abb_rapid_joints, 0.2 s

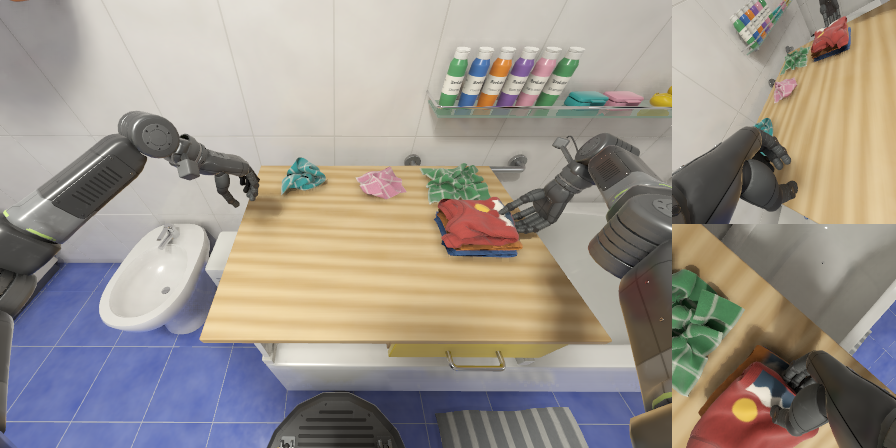R joints 85 38 -90 11 110 -92 62, 568 -460 892, -1 83 -56, 1 -56 -83, 24, tips 15 27 124, 21 66 125, 4 66 125, -13 67 122, -28 68 109. L joints 71 50 -56 91 85 -70 -15, 544 225 973, 0 0 -100, -65 76 0, 24, tips 15 -28 125, 21 -66 125, 4 -66 125, -12 -67 121, -28 -69 109. Torso joints 284. Base. Head 0 45. Camera 98 0 1374, 67 0 -74, 0 -100 0
T_ROB_R: MoveAbsJ [84.7,37.6,-89.6,10.7,109.8,-91.5,61.5], vmax, fine, tool0;
T_ROB_R: g_MoveTo 23.9;
T_ROB_R: Set_thumb [15.1,27.4,124.3];
T_ROB_R: Set_index [21.2,66.2,125.1];
T_ROB_R: Set_middle [3.7,66.4,125.0];
T_ROB_R: Set_ring [-12.7,66.8,121.9];
T_ROB_R: Set_little [-27.9,68.5,109.4];
T_ROB_L: MoveAbsJ [70.6,50.1,-56.3,90.9,85.1,-70.2,-15.1], vmax, fine, tool0;
T_ROB_L: g_MoveTo 23.6;
T_ROB_L: Set_thumb [15.0,-27.7,124.6];
T_ROB_L: Set_index [21.2,-66.1,125.1];
T_ROB_L: Set_middle [4.2,-66.5,125.3];
T_ROB_L: Set_ring [-12.4,-66.9,121.3];
T_ROB_L: Set_little [-27.6,-68.9,109.2];
Set_torso [284.4];
Set_base [0.0,0.0,0.0];
Set_head [0.1,44.9];

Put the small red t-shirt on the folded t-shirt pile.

T_ROB_R: MoveAbsJ [86.0,41.3,-93.8,19.0,110.7,-88.8,65.8], vmax, fine, tool0;
T_ROB_R: g_MoveTo 24.7;
T_ROB_R: Set_thumb [15.0,27.3,124.3];
T_ROB_R: Set_index [21.1,66.8,125.5];
T_ROB_R: Set_middle [4.7,68.4,126.0];
T_ROB_R: Set_ring [-12.7,66.2,121.8];
T_ROB_R: Set_little [-28.3,68.8,109.6];
T_ROB_L: g_MoveTo 23.7;
T_ROB_L: Set_thumb [15.2,-26.8,124.5];
T_ROB_L: Set_index [21.2,-65.8,125.9];
T_ROB_L: Set_middle [4.2,-66.6,125.3];
T_ROB_L: Set_ring [-12.4,-67.0,121.3];
T_ROB_L: Set_little [-27.5,-69.0,109.1];
